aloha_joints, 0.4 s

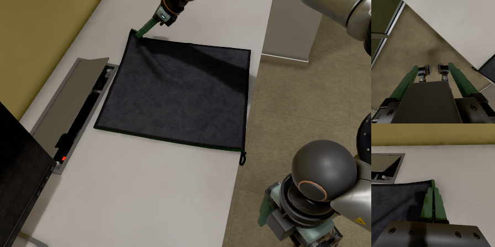R joints 79 86 -122 39 -20 27 -35, 352 -835 24, 58 -38 -72, -67 -73 -15, 3. L joints 105 1 -89 64 103 -98 65, 473 -31 213, 0 0 -100, 0 -100 0, 80. Torso joints 243. Camera 708 74 798, -30 -53 -79, -86 50 0
[1.839, 0.010, -1.552, 1.117, 1.805, -1.706, 1.126, 1.00, 1.385, 1.508, -2.124, 0.689, -0.352, 0.464, -0.618, 0.04, 0.243]

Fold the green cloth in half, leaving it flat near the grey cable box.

[1.839, 0.010, -1.552, 1.116, 1.805, -1.706, 1.126, 1.00, 1.385, 1.510, -2.123, 0.689, -0.354, 0.464, -0.620, 0.18, 0.243]
